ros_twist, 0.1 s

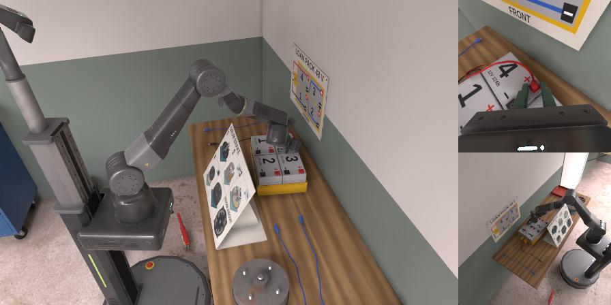R 674 364 120, 37 62 -70, 86 -50 1, 25. Base. Camera 525 -834 1013, -9 79 -61, 100 7 -6

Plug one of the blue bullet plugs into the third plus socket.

twist: {linear: {x: -0.044, y: -0.088, z: 0.112}, angular: {x: 0.02, y: 0.11, z: -0.04}}
gripper: {position: 0.025}
cmd_vel: {linear: {x: 0.000, y: 0.000}, angular: {z: 0.00}}
